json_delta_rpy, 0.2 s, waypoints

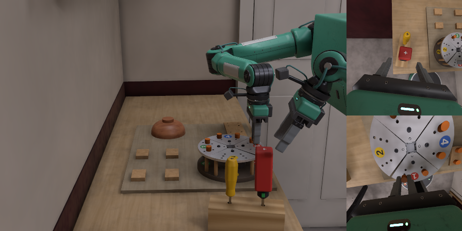R 411 100 129, 1 1 -100, -6 -100 -1, 17. L 435 415 252, 47 -12 -87, -25 -97 0, 70. Base. Camera 743 1322 635, -5 -95 -32, -100 6 -2

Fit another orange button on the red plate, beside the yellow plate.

{"right": {"position": {"x": -0.4, "y": -0.7, "z": -14.7}, "rotation": {"roll": -0.1, "pitch": -0.3, "yaw": 0.0}, "grip": 0.00}, "left": {"position": {"x": -0.1, "y": -0.5, "z": -0.2}, "rotation": {"roll": -0.2, "pitch": -0.1, "yaw": 0.2}}, "base": {"forward": 0.0, "left": 0.1, "turn_left": 0.0}}
